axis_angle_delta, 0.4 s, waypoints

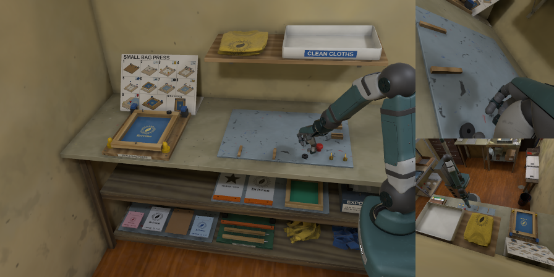R 334 -374 49, 0 0 -100, 56 -83 0, 19, tips 17 23 107, 17 71 108, 6 43 74. Base. Camera 365 924 1004, 24 -79 -57, -97 -24 -7

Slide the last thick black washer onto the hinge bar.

position: 0.1 -0.1 -4.7; gripper: 1.9; thumb: 0.0 0.0 0.0; index: 0.0 0.0 0.0; middle: 0.0 0.0 0.0
base: 0.0 0.0 0.0
